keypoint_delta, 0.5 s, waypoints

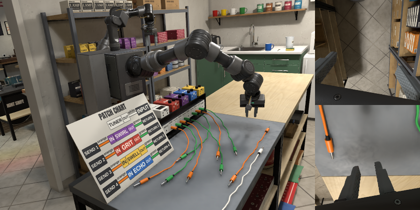R 437 488 1207, 13 90 42, -96 1 28, 28. L -62 171 2073, 0 100 0, -61 0 80, 110. Base. Camera 576, -3 31 95, 100 9 0

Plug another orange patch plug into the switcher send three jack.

R535541445535489488549488516 L500500500 B500500500
